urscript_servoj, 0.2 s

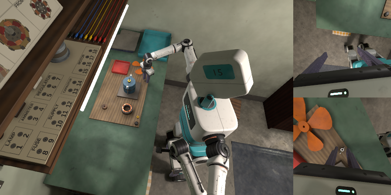R joints 113 97 -125 110 -97 79 -17, 324 -495 873, 0 0 -100, -52 85 0, 36. L joints 114 67 -83 138 118 -101 75, 272 240 1080, 0 0 -100, 0 -100 0, 128. Torso joints 387. Base. Camera 484 462 2103, -10 -53 -84, -99 9 6
servoj([1.9635, 1.6920, -2.1870, 1.9232, -1.6941, 1.3761, -0.2889]) # right
rq_move(184) # right
servoj([1.9827, 1.1616, -1.4531, 2.4087, 2.0567, -1.7696, 1.3075]) # left
rq_move(0) # left
set_torso([0.387])
set_base([0.000, 0.000, 0.0000])

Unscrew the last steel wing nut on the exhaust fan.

servoj([1.9896, 1.7088, -2.1020, 1.9447, -1.6654, 1.4846, -0.3352]) # right
